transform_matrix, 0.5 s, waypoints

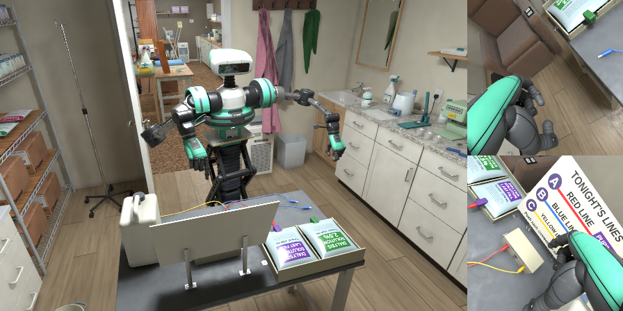R 483 -366 1168, -16 -3 -99, 97 18 -17, 72, tips 15 -12 123, 15 106 123, 6 44 75, -10 40 66, -21 39 60. L 447 403 1006, -17 2 -98, -97 17 18, 14, tips 18 -26 106, 17 -68 108, 6 -43 75, -10 -40 66, -22 -39 59. Base. Camera 1447 -675 1754, -80 39 -46, 44 90 -2
right matrix: -0.177 0.970 -0.165 0.483 0.984 0.175 -0.027 -0.366 0.003 -0.167 -0.986 1.168; gripper: 0.072; thumb: 0.015 -0.012 0.123; index: 0.015 0.106 0.123; middle: 0.006 0.044 0.075; ring: -0.010 0.040 0.066; little: -0.021 0.039 0.060
left matrix: -0.172 -0.970 -0.174 0.447 -0.985 0.170 0.025 0.403 0.006 0.176 -0.984 1.006; gripper: 0.014; thumb: 0.018 -0.026 0.106; index: 0.017 -0.068 0.108; middle: 0.006 -0.043 0.075; ring: -0.010 -0.040 0.066; little: -0.022 -0.039 0.059
base: 0.000 0.000 0.000

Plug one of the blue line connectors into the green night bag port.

right matrix: -0.177 0.970 -0.164 0.482 0.984 0.175 -0.026 -0.367 0.004 -0.166 -0.986 1.168; gripper: 0.071; index: 0.015 0.106 0.124
left matrix: -0.172 -0.970 -0.174 0.446 -0.985 0.170 0.026 0.402 0.004 0.176 -0.984 1.007; middle: 0.006 -0.044 0.074; little: -0.021 -0.039 0.059
base: 0.022 0.124 0.109
